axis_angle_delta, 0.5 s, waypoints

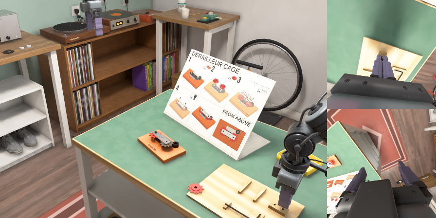R 392 -485 1175, 0 0 -100, 0 -100 0, 94. L 210 438 890, 0 0 -100, 92 40 0, 6. Base. Camera 830 819 1539, -45 -75 -49, -86 51 0

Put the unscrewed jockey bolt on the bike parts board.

right position: 0.0 0.0 0.1
left position: 0.0 0.0 -0.8; rotation: 0.01 -0.01 -1.00 7.7; gripper: 0.0
base: 0.0 0.0 0.0
